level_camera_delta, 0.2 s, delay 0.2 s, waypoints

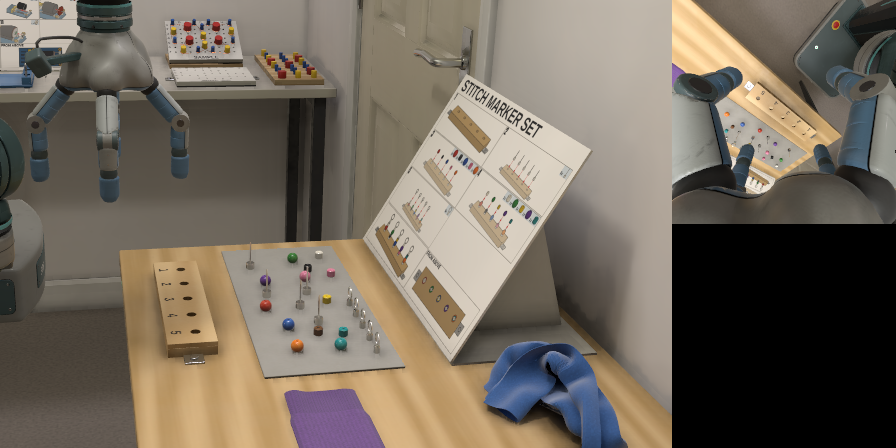R -246 354 1145, 0 100 0, -18 0 98, 135, tips 0 -76 157, 77 0 157, 0 77 157, -77 0 157. Base. Camera 580, 1 34 94, 100 -4 0

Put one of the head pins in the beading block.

R523522542500512500464t500520500i481500500m500481500r519500500 B500500500
